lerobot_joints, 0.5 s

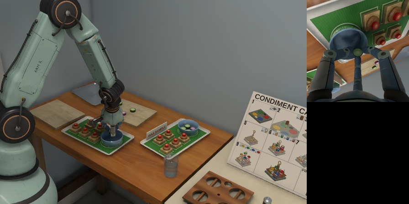R joints 19 18 133 67 25 -127, 372 -49 854, 27 27 -93, 65 66 38, 22, tips 0 -20 146, 17 10 147, -14 8 146. Torso joints 236. Base. Camera -535 -900 1663, 72 51 -48, 59 -81 3
{"j1.pos": 19.2, "j2.pos": 17.7, "j3.pos": 132.8, "j4.pos": 67.3, "j5.pos": 25.0, "j6.pos": -127.0, "grip.pos": 15, "thumb_x.pos": 0.0, "thumb_y.pos": -20.5, "thumb_z.pos": 146.3, "index_x.pos": 17.0, "index_y.pos": 10.3, "index_z.pos": 146.7, "middle_x.pos": -14.1, "middle_y.pos": 7.8, "middle_z.pos": 146.1, "t1.pos": 236.4, "forward.pos": 0.0, "left.pos": 0.0, "turn_left.pos": 0.0}

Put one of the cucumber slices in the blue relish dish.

{"j1.pos": 19.1, "j2.pos": 19.9, "j3.pos": 132.8, "j4.pos": 71.9, "j5.pos": 24.2, "j6.pos": -132.0, "grip.pos": 5, "thumb_x.pos": 0.0, "thumb_y.pos": -11.6, "thumb_z.pos": 142.8, "index_x.pos": 6.0, "index_y.pos": 1.3, "index_z.pos": 140.7, "middle_x.pos": -4.4, "middle_y.pos": 2.3, "middle_z.pos": 141.5, "t1.pos": 236.4, "forward.pos": 0.1, "left.pos": 0.0, "turn_left.pos": 0.0}
